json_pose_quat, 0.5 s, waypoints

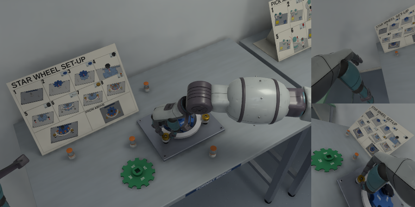R 731 -398 58, -1 0 -100, 98 21 -1, 8, tips 17 39 153, 24 78 154, 9 56 78. L 778 143 314, 0 1 -100, -100 -1 0, 119, tips 22 14 152, 30 -130 154, 6 -130 154. Camera 267 107 946, 49 -49 -72, -75 -66 -6
{"right": {"position": [0.731, -0.398, 0.058], "rotation": [0.002, -0.629, -0.777, 0.002], "gripper": 0.008, "thumb": [0.017, 0.039, 0.153], "index": [0.024, 0.078, 0.154], "middle": [0.009, 0.056, 0.078]}, "left": {"position": [0.778, 0.143, 0.314], "rotation": [0.003, -0.710, 0.704, 0.002], "gripper": 0.119, "thumb": [0.022, 0.014, 0.152], "index": [0.030, -0.130, 0.154], "middle": [0.006, -0.130, 0.154]}}

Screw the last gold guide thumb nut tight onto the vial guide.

{"right": {"position": [0.731, -0.393, 0.061], "rotation": [0.002, -0.632, -0.775, 0.002], "gripper": 0.009, "thumb": [0.017, 0.038, 0.153], "index": [0.024, 0.079, 0.154]}, "left": {"position": [0.777, 0.144, 0.314]}}
